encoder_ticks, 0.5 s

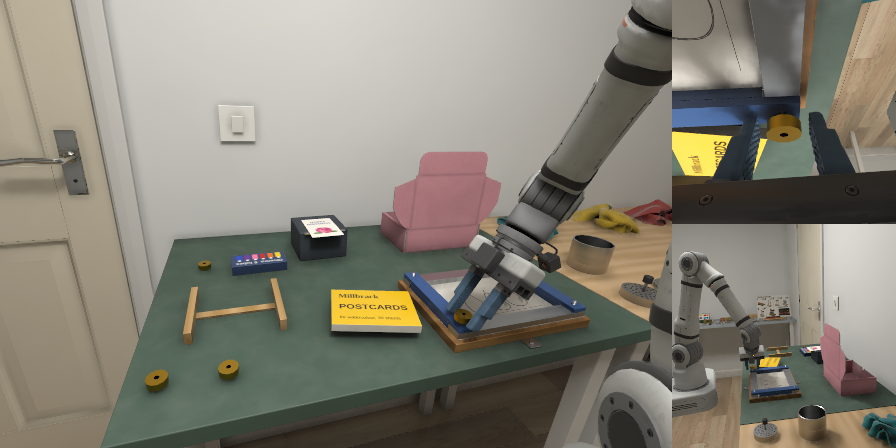R joints 34 9 138 35 54 -144, 349 -69 56, 6 52 -85, -99 10 -1, 40. Torso joints 377. Camera 28 328 376, 84 -41 -35, -43 -90 4
2432,2149,3621,2447,2663,405,40,377

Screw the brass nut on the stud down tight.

2279,2066,3654,2222,2506,719,40,377
